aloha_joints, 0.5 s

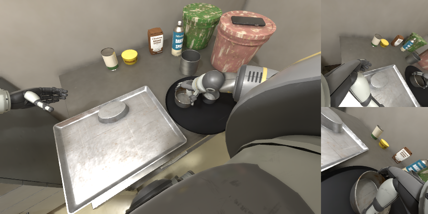R joints 5 70 -20 116 -147 42 -138, 486 -346 46, 0 1 -100, 100 9 0, 81, tips 14 -18 100, 19 93 102, 3 89 105, -10 87 102, -23 85 87. L joints 61 48 -48 97 96 -62 49, 587 108 213, -43 -76 -49, -87 20 45, 81, tips 13 25 95, 18 -103 96, 3 -103 96, -11 -104 94, -24 -100 76. Torso joints 218. Camera 197 -36 564, 47 -29 -83, -52 -86 0
[1.068, 0.843, -0.844, 1.697, 1.676, -1.074, 0.860, 1.00, 0.013, 0.025, 0.095, 0.018, -0.103, 0.096, 0.003, -0.103, 0.096, -0.011, -0.104, 0.094, -0.024, -0.100, 0.076, 0.091, 1.222, -0.358, 2.026, -2.570, 0.735, -2.409, 1.00, 0.014, -0.018, 0.100, 0.019, 0.093, 0.102, 0.003, 0.089, 0.105, -0.010, 0.087, 0.102, -0.023, 0.085, 0.087, 0.218]

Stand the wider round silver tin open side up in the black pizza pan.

[1.070, 0.842, -0.844, 1.697, 1.675, -1.075, 0.862, 1.00, 0.013, 0.025, 0.095, 0.018, -0.103, 0.096, 0.003, -0.103, 0.096, -0.010, -0.104, 0.093, -0.024, -0.100, 0.075, 0.084, 1.216, -0.359, 2.021, -2.584, 0.726, -2.405, 0.99, 0.013, -0.015, 0.101, 0.019, 0.090, 0.103, 0.003, 0.086, 0.106, -0.010, 0.086, 0.102, -0.023, 0.086, 0.087, 0.217]
